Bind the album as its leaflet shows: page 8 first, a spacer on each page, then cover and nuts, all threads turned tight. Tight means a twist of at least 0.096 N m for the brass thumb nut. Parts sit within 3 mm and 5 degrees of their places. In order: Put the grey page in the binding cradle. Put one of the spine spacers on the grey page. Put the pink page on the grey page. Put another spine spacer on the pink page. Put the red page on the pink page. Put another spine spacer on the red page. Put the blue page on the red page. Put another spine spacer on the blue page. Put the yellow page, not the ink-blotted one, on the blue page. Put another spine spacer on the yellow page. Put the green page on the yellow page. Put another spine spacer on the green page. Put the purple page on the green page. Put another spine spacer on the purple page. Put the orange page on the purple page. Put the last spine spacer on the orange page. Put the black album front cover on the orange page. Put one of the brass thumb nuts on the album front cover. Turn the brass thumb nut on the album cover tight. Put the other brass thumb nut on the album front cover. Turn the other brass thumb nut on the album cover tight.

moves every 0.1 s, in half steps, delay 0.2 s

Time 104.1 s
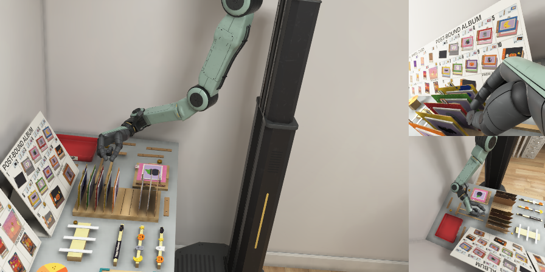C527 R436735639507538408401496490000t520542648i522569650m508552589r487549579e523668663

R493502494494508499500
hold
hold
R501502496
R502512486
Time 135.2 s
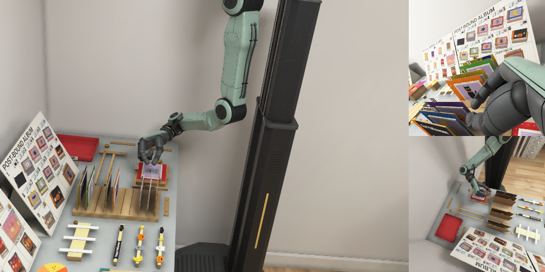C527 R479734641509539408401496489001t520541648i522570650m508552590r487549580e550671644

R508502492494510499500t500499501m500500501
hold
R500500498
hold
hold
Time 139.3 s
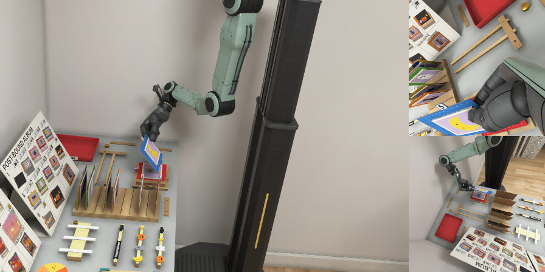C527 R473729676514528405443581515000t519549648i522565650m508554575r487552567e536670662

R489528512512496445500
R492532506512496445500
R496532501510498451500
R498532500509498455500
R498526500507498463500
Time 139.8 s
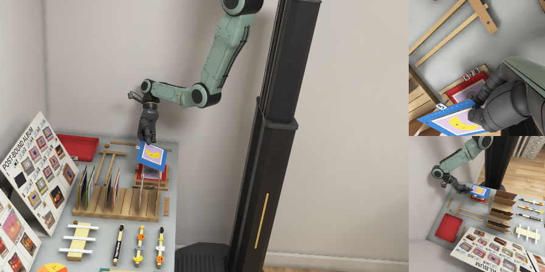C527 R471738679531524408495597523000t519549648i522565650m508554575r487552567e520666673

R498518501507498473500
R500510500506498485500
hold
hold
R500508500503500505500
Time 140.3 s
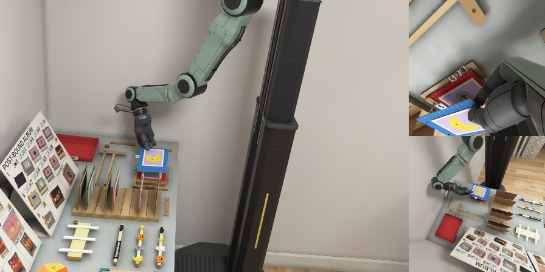C527 R471742679537520409516595528000t519549648i522565650m508554575r487552567e510662677

R498514501504500507500t507529487
R498510500502500507500
hold
hold
hold
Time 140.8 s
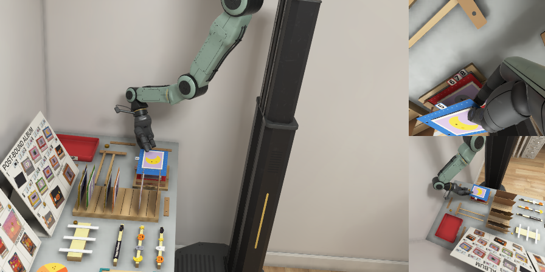C527 R471744679536524410512595530000t519549648i522565650m508554575r487552567e512663676

R501504502
R501508504500498500500
R501508502
R500506500
R500504498
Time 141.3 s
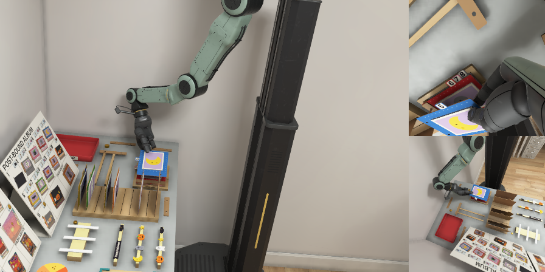C527 R472745680537523410512595530000t519549648i522565650m508554575r487552567e511662677

R501504496
R501504496
R499502496
R499502498t508530487i506472487
R498502501
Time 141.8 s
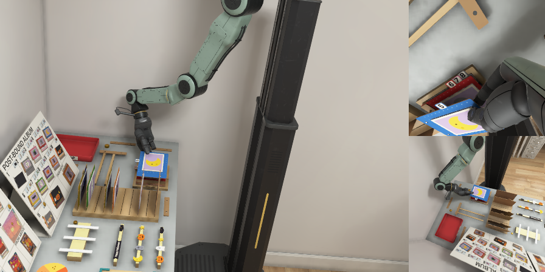C527 R471746679537524410512595530000t519549648i522565650m508554575r487552567e511662677

R499502504
R499504504
R501506502
R502506499
R500508498
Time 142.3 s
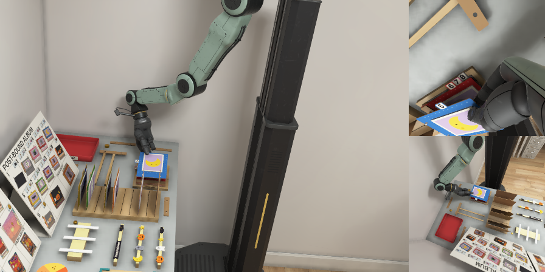C527 R471748680537524410512595530000t519549648i522565650m508554575r487552567e510662678

R500510498
hold
hold
R500500500
hold
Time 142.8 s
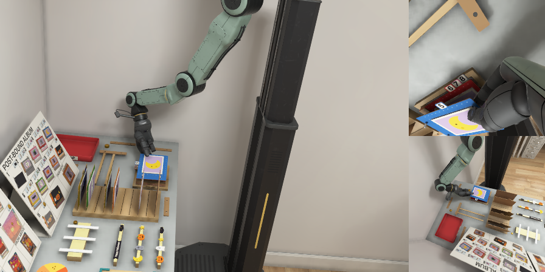C527 R471749679537524410512595530000t519549648i522565650m508554575r487552567e509661678

Rt506522491i504478491
R500500500502500500500t502508498i501492498
R500498498504500501500t500499500i500501500
R500498498506500500500
R501498496508500500500t500500499
R499498498508500500500t501500500i500500499
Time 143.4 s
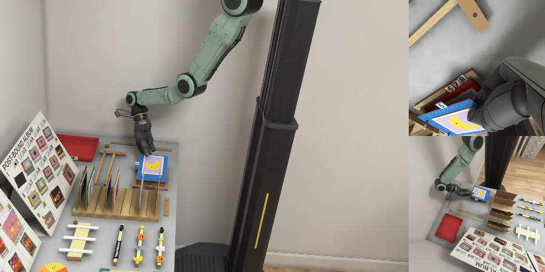C527 R472749679537526411512594533000t519547649i522567651m508554575r487552567e511662677

R500498498506500500500t501498500i500502500
R500498498504500499500t501495500i499505499m500499503r500499503
R500498500504500501500t501494500i499505500m500499505r500499506
R498500510502500500500t500496500i499503500m500499509r500499506
R497500522i500500501m500501506r500499506
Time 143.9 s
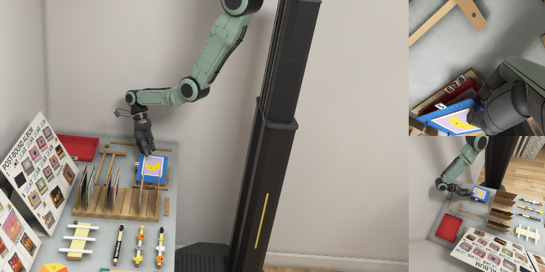C527 R471749679537532413511592539001t520542648i521571650m508553578r487551570e514664673

R495498528i500499500m500500504r500498505
R495496528502500500500m500500503r500498505
R491482520509500504500m500500503
R487466509515502506500
R490462499519502507500m500500503r500500501
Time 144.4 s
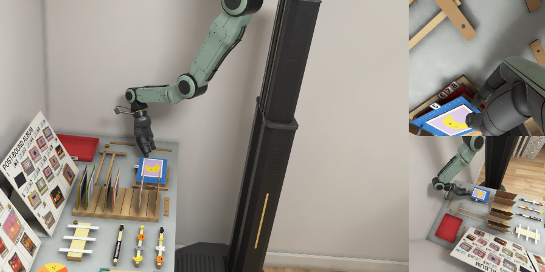C527 R469746686536537414510590543002t519541648i521572650m508553587r487548579e512663676

R492462490523502508500
R494464482522504510500
R495466478522504510500
R497466479523502508500
R498468477523502508500
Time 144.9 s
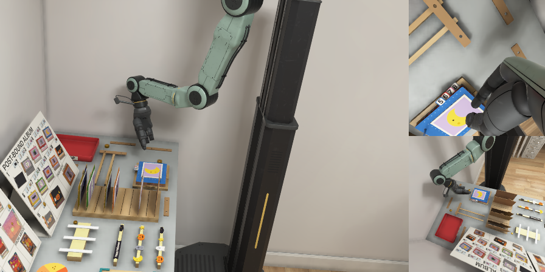C527 R467738683529556423504580560002t519541648i521572650m508553589r487548580e525669664

R499472479519502507500
R501486488509502504500
hold
R498500500
hold
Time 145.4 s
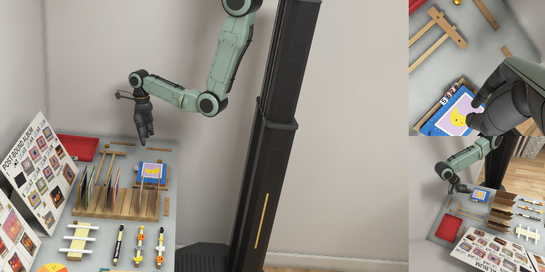C527 R467733680525568431501571570002t519541648i521572650m508553589r487548580e532670658

hold
hold
Rt500497501i500504501
Rt499484503i498519503
Rt500465503i498538502
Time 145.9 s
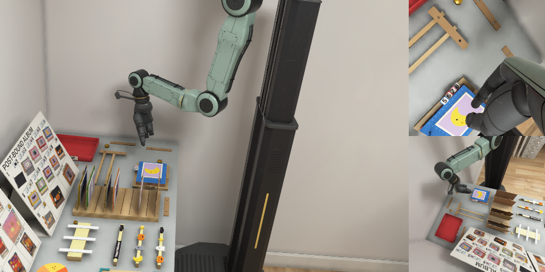C527 R467733680525568431502571570003t519540649i521572651m508553589r487548580e532670658

Rt501457500i499544498
Rt501464497i500534495
Rt500478496
hold
hold
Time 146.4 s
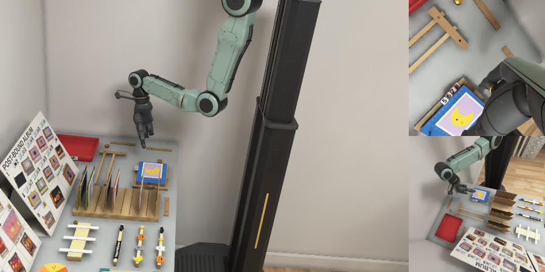C527 R467733680525568431502571570079t520489648i519623649m508553589r487548580e532670658

hold
R495504503504500501500t500502501i500497501
R490508508508500502500t500506501i500493501
R483510510512502503500t500509501i500490501
R479512511515502506500t500511501i500490500
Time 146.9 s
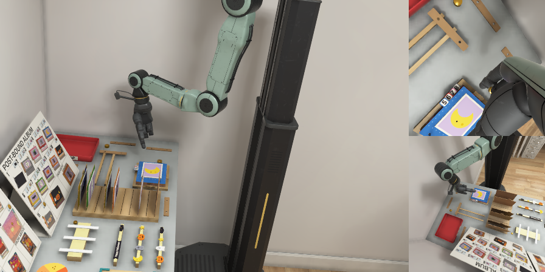C527 R465734681524570433501569573076t519490648i520617650m508553589r487548580e531670658

R472516513521502507500t500509500i500491499
R467520516523504508500i500490500
R464522520526504511500t500503498i500490496
R464524520528502511500t500503498i500489490
R464524520529504509500t500506500i501490486
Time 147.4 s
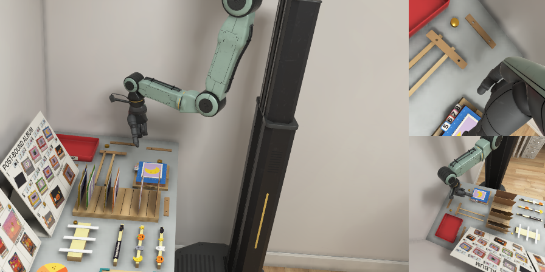C527 R457739686518583447499554584056t520502649i520602649m508553589r487548580e530670657

R464524520529504509500t500508500i502491485
R465524518529504509500t500509495i502491490
R465524518529504509500t501511487i502491495
R465524518529504509500t502512481i501491499
R465526518529504509500t502510485i501495500
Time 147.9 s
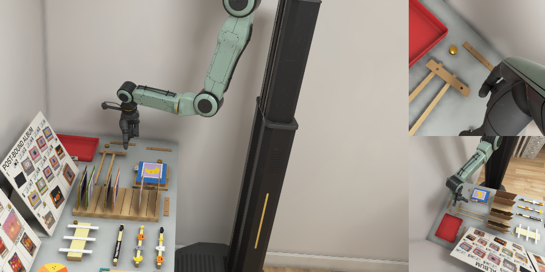C527 R446746692509595471498530595035t520515644i522586630m508553589r487548580e527670656

R465524518527502509500t501509492i500495500
R469522517525502508500t500510498
R474518514519502507500i500498500
R479516511516502504500t500503500
R483512508512502503500t501502500
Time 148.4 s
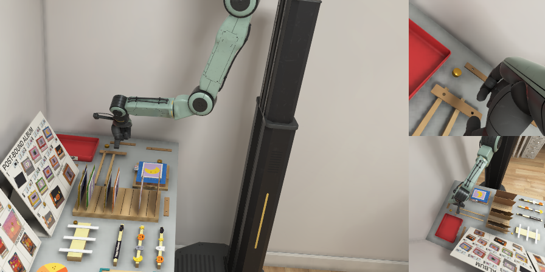C527 R436753698502600494499506600015t522532629i523578630m508553589r487548580e521669656

R488508505507502504500t501502500
R495504503505500503500t500500499i500498499
R498500501502500500500t500502499i501496499m500500498r500500498
Rt500500499i500499500m500500501r499500500
Rt500503500i500499500m499500500r500500499
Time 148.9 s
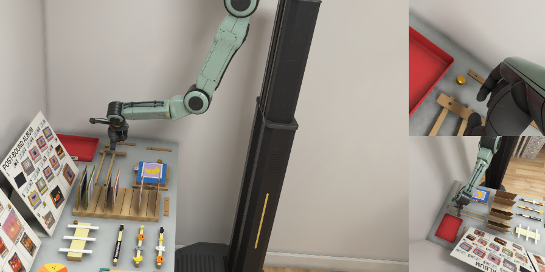C527 R434755700500600500500500600012t522533628i524576630m508553589r487548579e518668656

R502502500t500501501i500503501m500500502r500500501
R500512500500498500500
R498524501i500502500
R496528501500498500500
R496530501500496500500
R498526500
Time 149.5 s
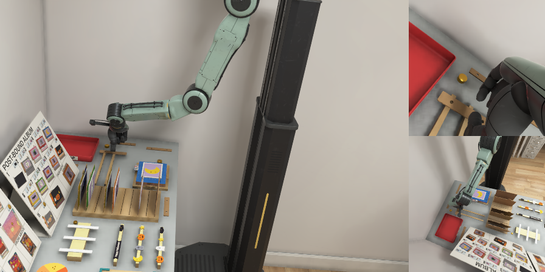C527 R433759700500600500499500600011t522535629i524578630m508552590r486548580e515667656

R500516500
R502508500
hold
hold
hold
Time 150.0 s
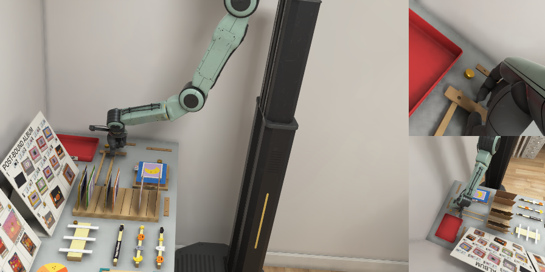C527 R433764700500600500498500600011t522535629i524578630m508552590r486548580e513666657

Rt500504499i500497500
Rt500505499i500496500
Ri500496501
Rt500502500i501496500
Ri501495500
Rt500496500i500499499
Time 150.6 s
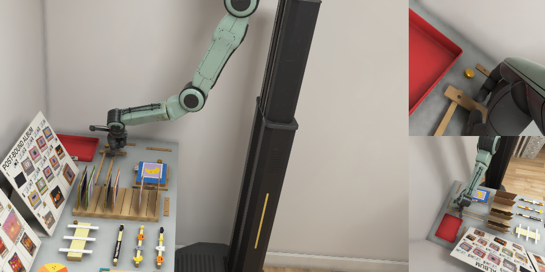C527 R433764700500600500498500600005t522539628i524574631m508552590r486548580e513666657

Rt500499499i500498499m500500499r500500499
Rt500503498i500497498m500500496r500500497
Rt501506498i501494498r500500496
Rm500500496
Rm500500496r500500497
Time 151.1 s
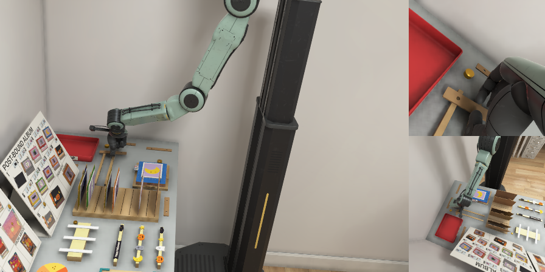C527 R433764700500600500498500600005t522538628i524572630m508553588r486549578e513666657

Rt500506498m500500496r500500497
Rm500500496r500500497
Rm500500496r500501497
Rm500500496r500501497
R500494500
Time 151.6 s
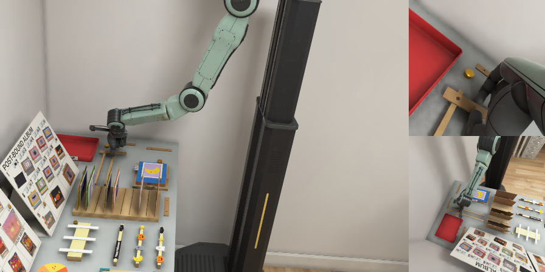C527 R433763700500600500498500600005t522538629i524571630m508553581r486549573e513666657

R500482500m500501497r500501497
R500466494500496500500
R500450485502488500500
R501454471502472500500m500501499r500502499
R500474452501454502500
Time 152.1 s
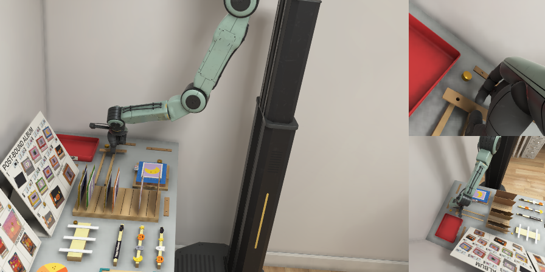C527 R433758699500600500495500600006t522538629i524571631m508554577r486550568e519668655

R501490440501444502500
R502494436501440502500
R505494439501440502500
R508496444500442502500
R513496448500442502500
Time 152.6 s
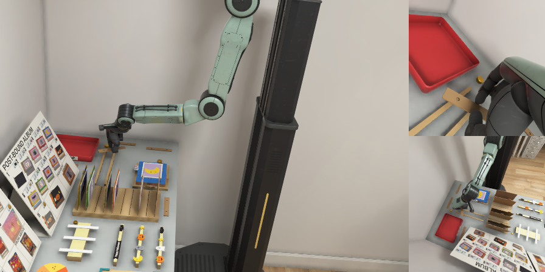C527 R434752683498600502446498584006t522538629i524571631m508555576r486552568e537671652

R518494453499442504500
R521494460499446504500
R520496468499452504500
R519496472499456504500
R521498474498458501500
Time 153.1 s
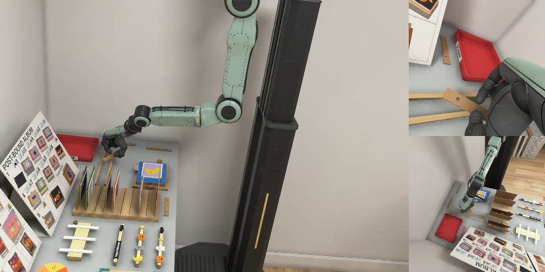C527 R438750672496600501413496549006t522538629i524571631m508555576r486552568e552671650

R520498476498458501500
R520496476499460504500
R520496476500462502500
R522498477498460501500
R520496478498460501500
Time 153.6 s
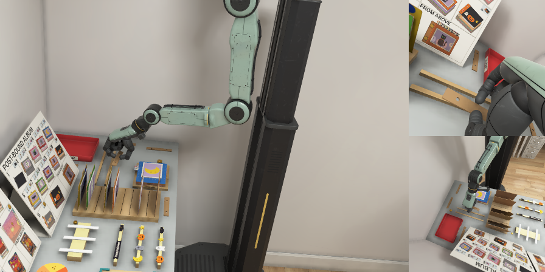C527 R444749664495600499400495508006t522538629i524571631m508555576r486552568e558670648

R518496478498458501500
R521496474498454501500
R523496473498452501500
R525496473496448501500
R528496472496442499500
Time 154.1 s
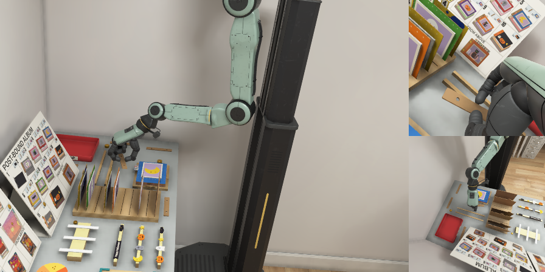C527 R449748658494600496405493471006t522538629i524571631m508555576r486552568e558670646

R532496473498440500500
R539496475496440499500
R547494477496442499500
R554494483496442499500
R562496485497440497500
